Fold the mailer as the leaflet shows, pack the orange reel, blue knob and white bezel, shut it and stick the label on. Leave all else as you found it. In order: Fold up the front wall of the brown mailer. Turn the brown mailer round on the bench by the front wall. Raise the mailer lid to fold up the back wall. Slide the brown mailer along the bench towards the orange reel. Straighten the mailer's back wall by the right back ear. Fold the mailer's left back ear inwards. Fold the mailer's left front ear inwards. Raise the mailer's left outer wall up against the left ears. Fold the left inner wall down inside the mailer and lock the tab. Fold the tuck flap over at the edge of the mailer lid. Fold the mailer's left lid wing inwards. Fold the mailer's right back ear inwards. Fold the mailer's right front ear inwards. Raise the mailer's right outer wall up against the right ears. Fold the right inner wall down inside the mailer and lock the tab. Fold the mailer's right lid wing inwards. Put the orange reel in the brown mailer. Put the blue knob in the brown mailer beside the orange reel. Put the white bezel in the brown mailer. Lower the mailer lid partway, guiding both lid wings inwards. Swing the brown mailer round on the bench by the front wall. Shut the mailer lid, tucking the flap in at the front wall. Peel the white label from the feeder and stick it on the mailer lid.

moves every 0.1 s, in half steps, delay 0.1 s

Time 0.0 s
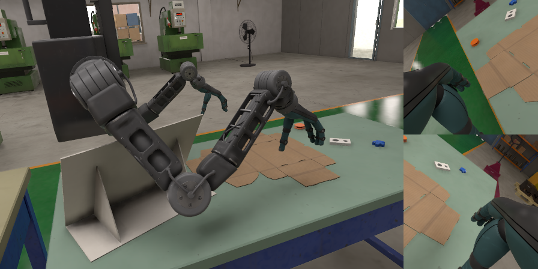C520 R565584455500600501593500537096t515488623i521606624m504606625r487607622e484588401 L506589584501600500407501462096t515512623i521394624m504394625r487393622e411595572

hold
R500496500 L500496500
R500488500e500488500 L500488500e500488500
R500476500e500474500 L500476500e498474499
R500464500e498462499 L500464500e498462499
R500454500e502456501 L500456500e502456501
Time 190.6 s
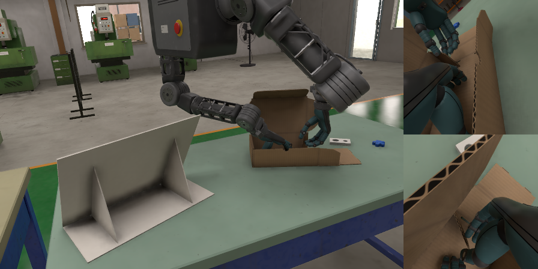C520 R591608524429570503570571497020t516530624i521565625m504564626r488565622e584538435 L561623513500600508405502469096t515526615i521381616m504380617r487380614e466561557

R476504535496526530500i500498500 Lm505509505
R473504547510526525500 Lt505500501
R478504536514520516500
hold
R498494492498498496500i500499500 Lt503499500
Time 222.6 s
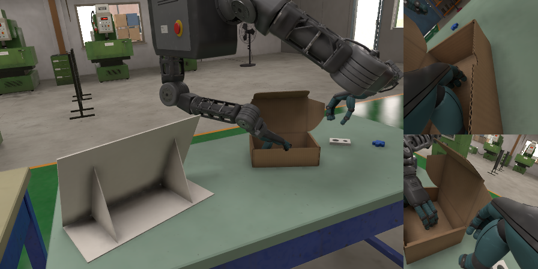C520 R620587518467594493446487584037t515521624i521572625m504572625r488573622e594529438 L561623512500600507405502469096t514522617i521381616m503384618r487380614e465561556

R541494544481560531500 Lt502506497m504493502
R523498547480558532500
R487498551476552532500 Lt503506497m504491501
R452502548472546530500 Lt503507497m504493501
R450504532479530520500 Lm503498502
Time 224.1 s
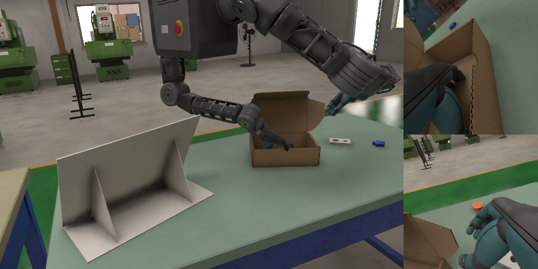C520 R621585535433574502512508599037t515521624i521572625m504572625r488573622e594531443 L562624512498600506404500470096t514524616i519380615m504373614r487380614e466561557

Lt501492504i502507504
R483502501494504501500 Lt501491504i502508504m500512505
R451502507483514504500
R427502512475524506500
R427500512472530507500
R448498508471532506500
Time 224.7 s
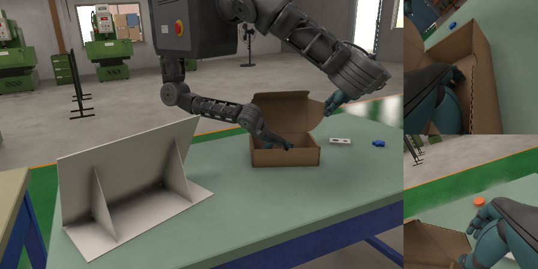C520 R613585536432573501521519596037t515521624i521572625m504572625r488573622e593530438 L562624512498600506405500470096t514524616i519380615m504374614r487380614e466561557

R472500504469532504500
R490500501468534502500
R496498500468534502500
R494500499468534502500
R494500499468534502500
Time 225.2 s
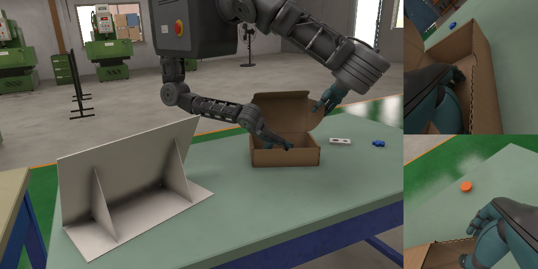C520 R606584537430571502546544577037t515521624i521572625m504572625r488573622e594527434 L562624512498600506405500470096t514524616i519380615m504374614r487380614e466561557

R495502497468534502500
R496502495468534502500
R494504494467534501500e512490515
R494504494467534501500t501501500r500497499
R493504493467534501500
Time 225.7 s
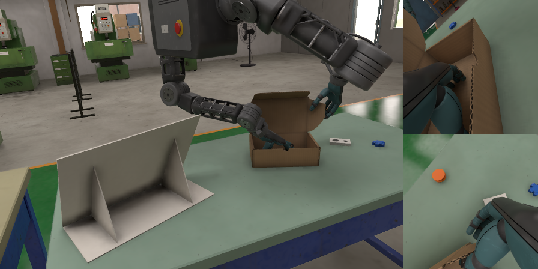C520 R606584536430571503565562544037t514521624i521572625m504572625r488575622e596525436 L562624512498600506405500470096t514524616i519380615m504374614r487380614e466561557

R487506490467534501500t502501500
R482504484468532502500r499496499
R474504477469528504500t502502500
R464502471479520508500t502503500r499495499
R451498465498502511500t502502500i500499500r499498500
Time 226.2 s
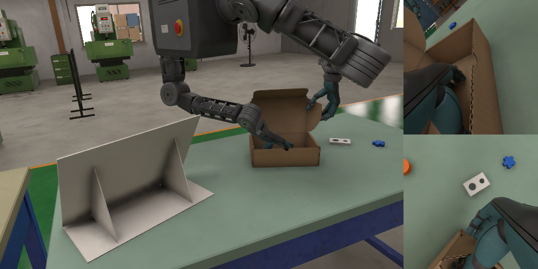C520 R603584533430571503571570505039t514519624i521572625m504572625r488575621e598525441 L562624512498600506405500470096t514524616i519380615m504374614r487380614e466561557

R440494468517486515500t501506499i500497499m500499500r500499500
R437494485529478513500t500507499i500495499r500499500
R446496500531480510500t499500500i500498500m500499500
R463500503519486507500
R481502500510488506500i502489499
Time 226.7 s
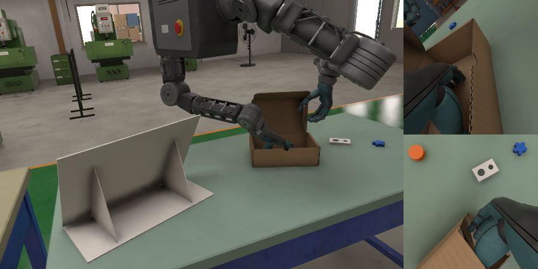C520 R593582527425566506566574517037t517523624i519579626m504572625r488573621e594524429 L562624512498600506405500470096t513524616i519380615m504374614r487380614e466561557

R510502492514482504500t496498500i503486499
R534500483519476500500t495498500i504484498
R550500479519476495500t495499500i502484498
R556502481516480493500t496500500i501489498
R562506479512482491500t500501500i500497500r500501500
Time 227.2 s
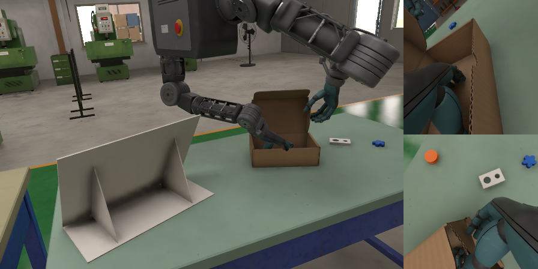C520 R598582524425566502562569538035t514520624i521568624m504573625r487572621e593521426 L562624512498600506405500470096t513524616i519380615m504374614r487380614e466561557

R553504483508486491500t502501500i500505501
R527502491i500507501
hold
Ri500503501
hold
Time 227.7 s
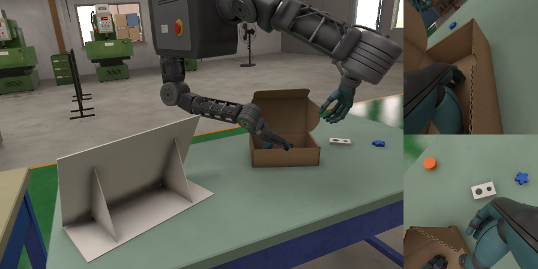C520 R609583520428570499561563548036t515521624i521570625m504573625r487573621e594520425 L562624512498600506405500470096t514524616i519380615m504374614r487380614e466561557

hold
hold
R496502502
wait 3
R524516515512486484500t500491500i500509500m500509500r500509500 L489518510502500508500
R548530532523472470500t500479500i500521499m500518500r500520500 L499496513501500506500
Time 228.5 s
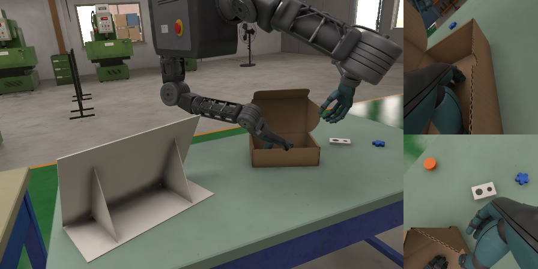C520 R609583521429570499561563548037t515521624i521572626m504573625r487573621e594520425 L562624512498600506405500470096t514524616i519380615m504374614r487380614e466561557

R542538561526466462500t500478500i500522499m500520500r500520500 L503468511
R524540590526466462500m500515500r500514500e507530554 L504440509499502502500e496500507
R504540615523470467500 L506412509491502488500t500508496i500494498m499497499e478500524
R492536627519474469500 L503400514482500475500e460500539
R484532636518478471500 L481398505480494471500i500495498
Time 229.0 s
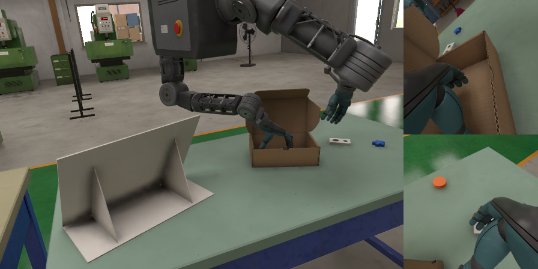C520 R618593539453588500558531575083t515498624i521596625m504595626r487596622e595527437 L562612514501600504404502471096t515517619i521386618m504384619r487380614e464561559

R482530637517480473500 L457404485483488478500
R481524634514478473500 L437414468486482484500
R480520636511478471500 L427422467488478488500
R478518639507478469500 L419428471488472493500e433478471
R477520636503480469500 L415432478485468493500e432474473
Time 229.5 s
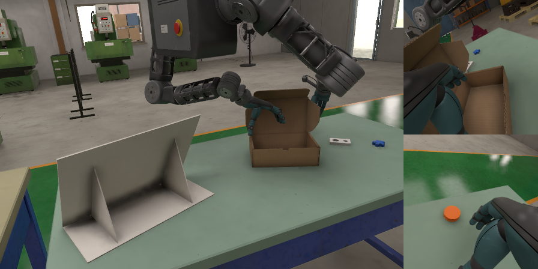C520 R614600575476597505546507588084t515497624i521596625m504596626r487597622e593535464 L551587510520598491410515459096t515525615i521381616m504381617r487380614e447558559

R480534624497482470500 L409440484483462494500e426468478
R484546605495484474500 L403454490481458493500
R490534562496490483500 L409482496477454491500
R496514521497496493500 L419514502475452487500
L432538507477450484500
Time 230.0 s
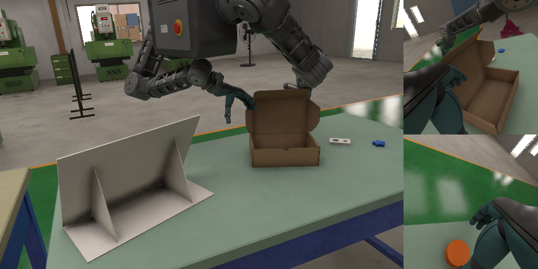C520 R610608604498600501532500595084t515497624i521596625m504596626r487597622e585533495 L528574506531594484432511428096t515525615i521381616m504381617r487380614e428550555

R501502498 L442548518479452480500
L456540537483458478500
L470522552488466478500e482492541
L490508569493476481500e489496556
L504500582494488482500
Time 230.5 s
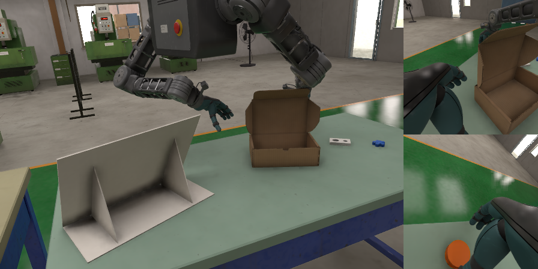C520 R610608603499600500532500595084t515497624i521596625m504596626r487597622e585533495 L515582513554583486467505406096t515525615i521381616m504381617r487380614e418544562

L509496588497496482500
L508494590497498482500
L502492588497496482500
L495490588500494481500
L490490588501490479500
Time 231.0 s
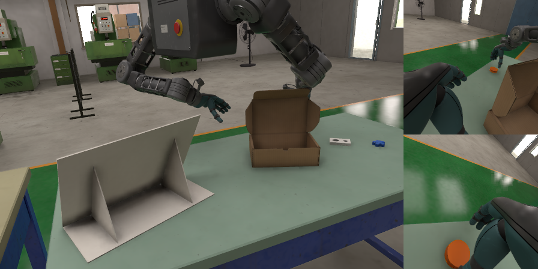C520 R610608603499600500532500595084t515497624i521596625m504596626r487597622e585533495 L516580536568572486474506404096t515525615i521381616m504381617r487380614e415540584

L489490583500488481500
L495494551500492488500
L498498518
hold
hold
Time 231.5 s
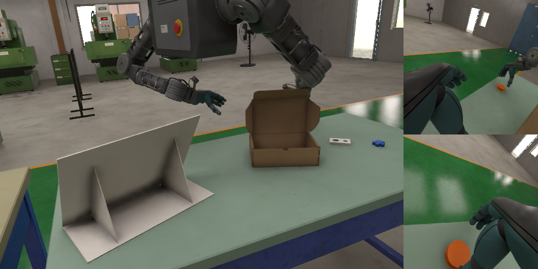C520 R610608604498600501532500595084t515497624i521596625m504596626r487597622e585533495 L515577552577563491481509402096t515525615i521381616m504381617r487380614e414533597

hold
hold
R503500499 L501502498
R504500500
hold
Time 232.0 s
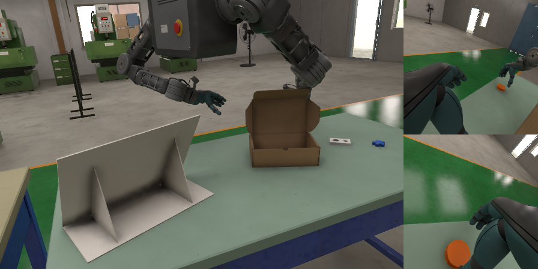C520 R611608603499600500532500595084t515497624i521596625m504596626r487597622e585533495 L515578552577563491481510402096t515525615i521381616m504381617r487380614e414533596

L500502500
hold
hold
R501526503t500505500i500493501m500495500r500496500
R501554506
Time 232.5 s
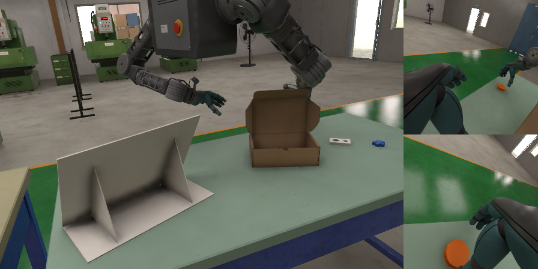C520 R611608603499600500532500595084t515497624i521596625m504596626r487597622e585533496 L515578552577563491481510402096t515525615i521381616m504381617r487380614e414534596

R498562503t500505500m500495500r500495500
R497552501i500499500m500499500r500496500e480496532
R500540500t500511501i499495500m500497500e486492527
R502526501t500504500i499500500m500499500e489492521
R502512501t500511500i500495500m500496500e493496512
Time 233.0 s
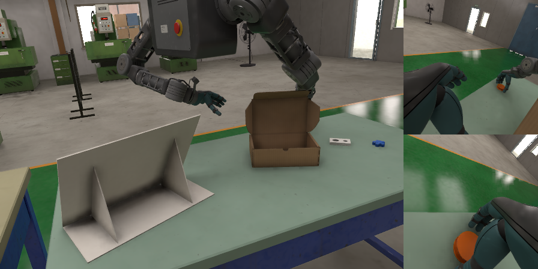C520 R611621604498600500532500595070t515505625i521588626m504591626r487590622e580533504 L515578552577563491481510402096t515525615i521381616m504381617r487380614e414534596

Rt500496499i500502499m500501500e497498505 L500500500
R499510494i500503499
Rt500494499
R497508493t500504500i500494500m500495501r500495500
R497504493i500494500
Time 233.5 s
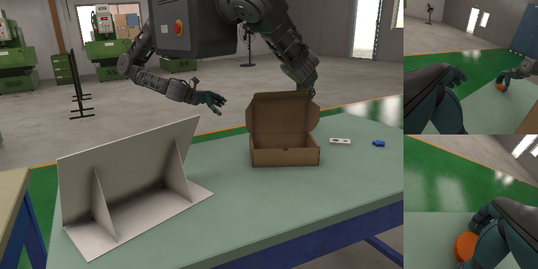C520 R611622605499600501532499595067t515506624i521589625m504587624r487590622e579532506 L515578552577563491481510402096t515525615i521381616m504381617r487380614e414534596

R499500494i500494501r500495500
Rt500505500i500495500m500495500r500495500
Rt500504500i500495500m500495500r500495500
Rt500504500i500495500m500495500r500495500
Rt500504500i500495500m500495500r500495500
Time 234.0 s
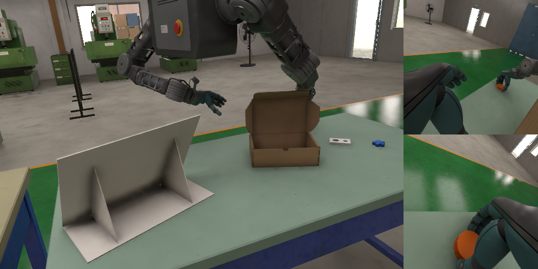C520 R611622604499600501532500595052t515513624i521580625m504582625r487582622e579532505 L515578552577563491481510402096t515525615i521381616m504381617r487380614e414534596

Rt500504500i500495500m500495500r500495500
R498500499t500504500i500495500m500495500r500495500
R498494499t500499500i500499500m500495500r500495500e510494495
R498486499m500495500r500495500e519490488
R502468501t500501500i500499500m500500499r500495500
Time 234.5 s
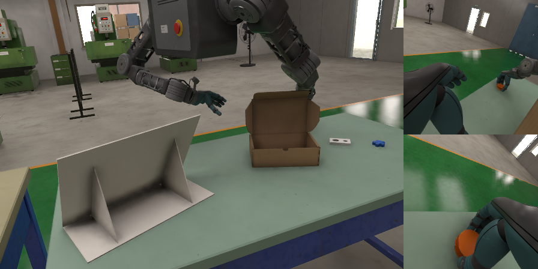C520 R611622604499600500532500595043t515517624i521575626m504575625r487575622e580532504 L515578552577563491481510402096t515525615i521381616m504381617r487380614e414534596

R500456500t500510499i500495499m500500499
R501466498t501518497i500491498m500498499
Rt501521496i500488498m500495499
Rm500494499
Ri499487498m500492499r500499500
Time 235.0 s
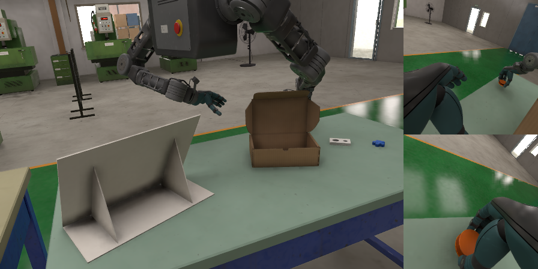C520 R611614604499600500532500595040t515519624i521574625m504575625r487569622e586530499 L515578552577563491481510402096t515525615i521381616m504381617r487380614e414534596

R500494496
R502464466494504506500t502519496
R505430430485508512500r500496499
R506412410483510513500
R499412406484510511500e557470404
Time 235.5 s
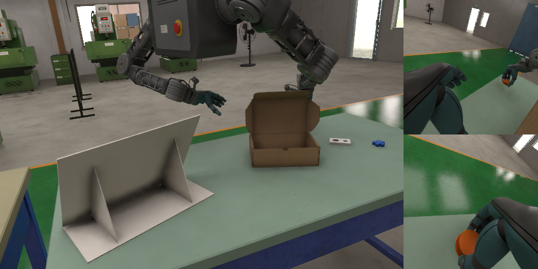C520 R611607597495600496534506594039t515519624i521573626m504574625r487568622e592529491 L515578552577563491481510402096t515525615i521381616m504381617r487380614e414534596

R493414404487510510500t501519496r500499500e550466407
R494414403488512509500
R494414403489512507500
R490416405489512507500
R489418404488514504500
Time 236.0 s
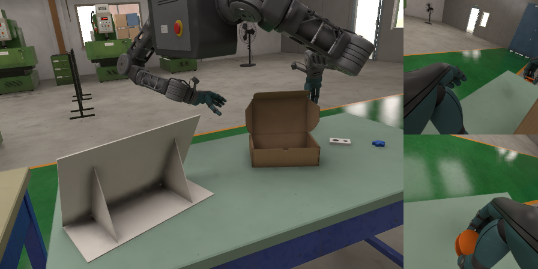C520 R611584571486598486543519588039t516519624i521573625m504574625r487568622e603522466 L515578552577563491481510402096t515525615i521381616m504381617r487380614e414534596

R487418403488514504500
R486420400488514504500
R483424398486516503500
R476432394485518502500t500519496r501500500e501452423
R470442392482518503500
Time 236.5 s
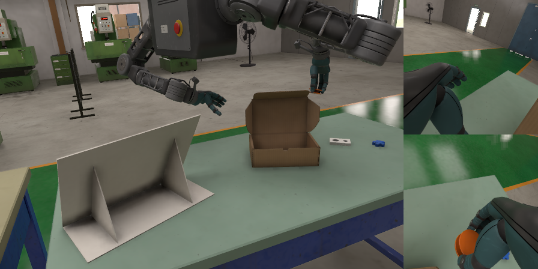C520 R607563545481596478553529580039t516519624i521573625m504574625r487567622e606512444 L515578552577563491481510402096t515525615i521381616m504381617r487380614e414534596

R461456392479520504500
R449472391476522504500t500519496m501493498r500498499
R436498397472526507500
R428526407470530507500
R424556425471532506500i500490498r501496499
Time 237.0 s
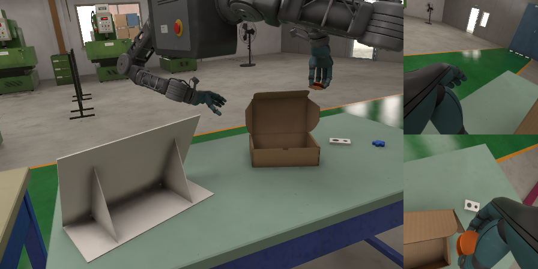C520 R596554517473590465566543561038t515519624i521572625m504574625r487569622e603503427 L515578552577563491481510402096t515525615i521381616m504381617r487380614e414534596

R424576444473532502500
R425592466485528498500
R426598487500522493500e483546508
R424598509514514485500
R423592533525506478500
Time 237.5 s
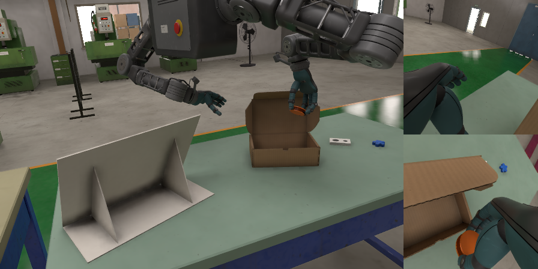C520 R575574503463584460579551534038t515519624i521572625m504574625r488569622e599512426 L515578552577563491481510402096t515525615i521381616m504381617r487380614e414534596

R425588550534502472500
R432586557537498466500
R447590564533498466500e461578551
R464596567528502466500e460574565
R482594564523504467500
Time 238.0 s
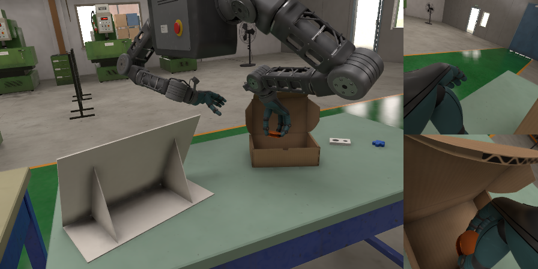C520 R559596515482597483588523541038t515519624i521572625m504574625r488569622e590532435 L515578552577563491481510402096t515525615i521381616m504381617r487380614e414534596

R492586551517504473500
R498574529512500484500
R501560510509496494500
R504536498e499502502
hold
